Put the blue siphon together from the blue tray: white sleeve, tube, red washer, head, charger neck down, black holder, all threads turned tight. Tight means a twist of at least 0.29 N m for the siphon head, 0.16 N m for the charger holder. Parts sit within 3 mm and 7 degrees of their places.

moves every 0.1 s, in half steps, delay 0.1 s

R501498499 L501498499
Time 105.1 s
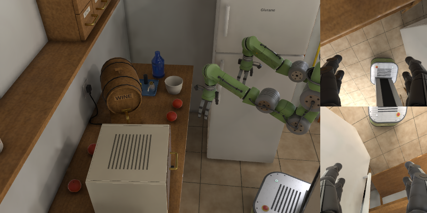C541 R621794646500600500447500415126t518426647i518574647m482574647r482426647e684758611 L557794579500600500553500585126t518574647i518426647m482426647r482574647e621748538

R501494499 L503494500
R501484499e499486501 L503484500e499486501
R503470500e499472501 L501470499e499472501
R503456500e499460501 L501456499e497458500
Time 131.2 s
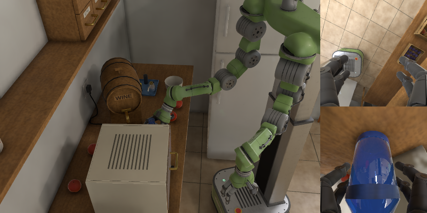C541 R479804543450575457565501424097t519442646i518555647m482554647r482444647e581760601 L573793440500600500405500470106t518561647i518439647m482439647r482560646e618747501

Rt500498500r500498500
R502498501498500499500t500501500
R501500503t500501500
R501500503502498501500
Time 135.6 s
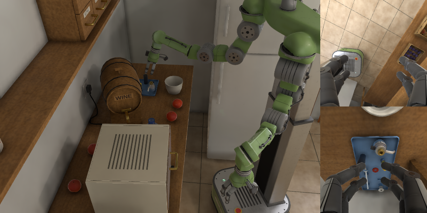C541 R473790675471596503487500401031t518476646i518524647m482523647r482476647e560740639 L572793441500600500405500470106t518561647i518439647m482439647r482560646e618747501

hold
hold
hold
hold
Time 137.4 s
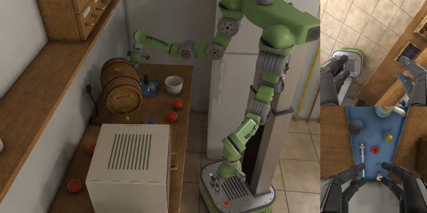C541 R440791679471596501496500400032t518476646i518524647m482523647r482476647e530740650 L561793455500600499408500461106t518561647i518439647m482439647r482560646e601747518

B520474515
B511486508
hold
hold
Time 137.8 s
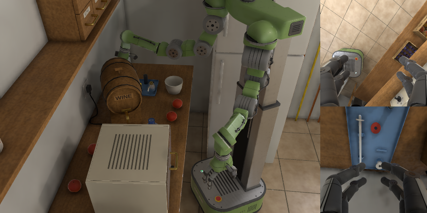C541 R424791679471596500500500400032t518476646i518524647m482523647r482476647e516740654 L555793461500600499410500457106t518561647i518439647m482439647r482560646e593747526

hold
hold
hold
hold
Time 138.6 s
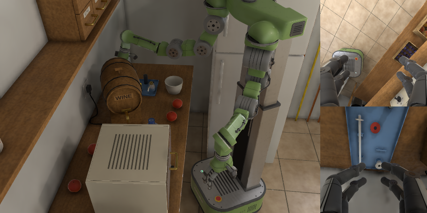C541 R425790679471596500500500400032t518476646i518524647m482523647r482476647e516740654 L555793460500600500410500457106t518561647i518439647m482439647r482560646e593747526

R484520495
R463544488
R447560486
R444564484
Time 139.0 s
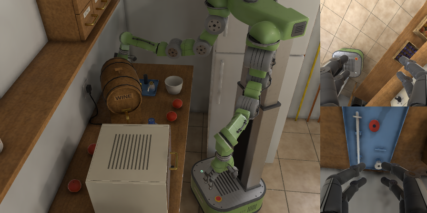C541 R422794678471596500500500400032t518476646i518524647m482523647r482476647e513739654 L556793460500600500410500457106t518561647i518439647m482439647r482560646e593747526

R450558485
R461544487
R479522492
R495506497
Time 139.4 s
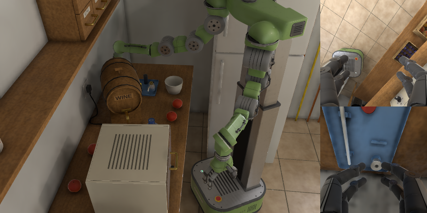C541 R411807675472596500500500400032t518476646i518524647m482523647r482476647e503734655 L555793460500600500410500457106t518561647i518439647m482439647r482560646e593747526

hold
hold
hold
hold
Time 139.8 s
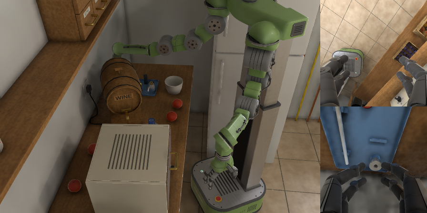C541 R410808674471596500500500400032t518476646i518524647m482523647r482476647e502733655 L556793460500600500410500457106t518561647i518439647m482439647r482560646e593747526

R500498500
hold
hold
hold
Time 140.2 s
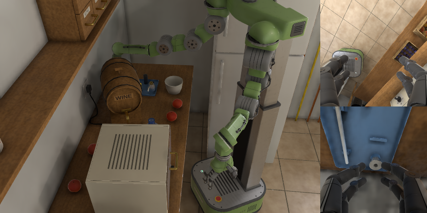C541 R409808674471596500500500400032t518476646i518524647m482523647r482476647e501733655 L556793460500600500410500457106t518561647i518439647m482439647r482560646e593747526

R506516494
R506536490
R505546492
R502540497
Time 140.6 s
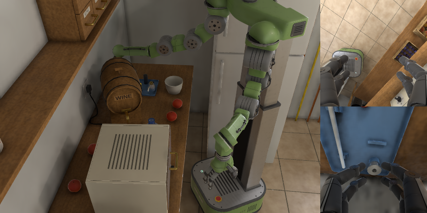C541 R410813673471596500500500400032t518476646i518524647m482523647r482476647e501734654 L556793460500600500410500457106t518561647i518439647m482439647r482560646e593747526

R503522499
hold
R503496499
hold
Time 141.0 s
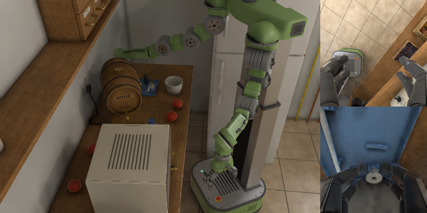C541 R410817673471596500500500400032t518476646i518524647m482523647r482476647e500733655 L556793460500600500410500457106t518561647i518439647m482439647r482560646e593747526

Rt500503500i500497500m500496500r500503500
Rt500508500i500492500m500491500r500509500
R501498498t500511500i500488500m500489500r500512500
Rt500504499i500493498m500492498r500507498
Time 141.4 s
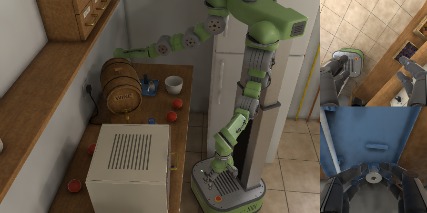C541 R410817673471596500500500400021t518482647i518519647m482518647r482481647e500733655 L556793460500600500410500457106t518561647i518439647m482439647r482560646e593747526

Rt500501500i500499500m500498500r500502500
Rt500501500i500499500m500499500r500501500
Rt500507498i500491497m500491497r500509497
Rt500501500i500499500m500498500r500501500
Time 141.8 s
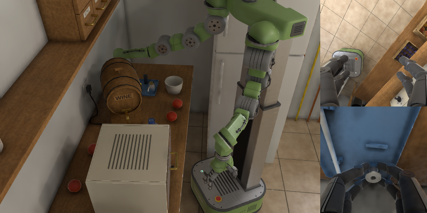C541 R410817673471596500500500400012t518486646i518514646m482513647r482486646e499733655 L556793460500600500410500457106t518561647i518439647m482439647r482560646e593747526

Rt500501500i500498500m500496499r500503500
Rt500506497i500491496m500490495r500510496
R503492499t500514494i500481491m500480490r500520490
R503464499t500513494i500482491r500518490
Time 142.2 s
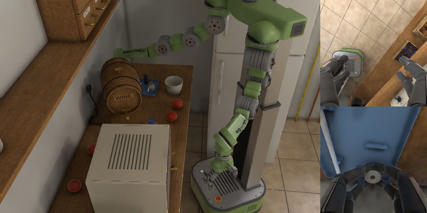C541 R410817673471596500500500400000t518492644i518507644m482506644r482493645e499733655 L556793460500600500410500457106t518561647i518439647m482439647r482560646e593747526

R503434499t500506498i500491496m500489495r500511495
R503444499t500503499i500494498m500492497r500508497
R506476499t500501500i500498500m500498499r500504499
Rt500500501i500500501m500499500r500502500
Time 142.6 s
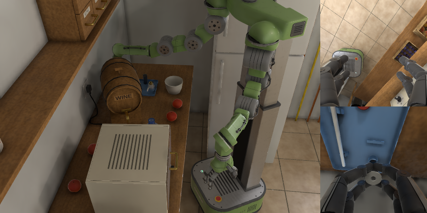C541 R410808673471596500500500400000t519493644i518505643m482505644r482493644e502734654 L556793460500600500410500457106t518561647i518439647m482439647r482560646e593747526

Rt500499501i500501501m500501500r500501500
Ri500501501m500501501r500501500
Rt500499501i500502501m500502501r500500501
Rm500502501r500499501
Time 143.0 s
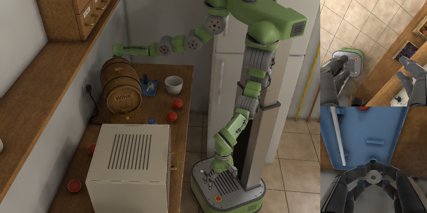C541 R410808673471596500500500400000t519492645i518507645m482507645r482493645e502734654 L556793460500600500410500457106t518561647i518439647m482439647r482560646e593747526

R512494500t500499501i500502501
R543480499498500496500t500499500m500502500r500498500
R578468497496498491500
R602458496496496491500t500499500i500501500
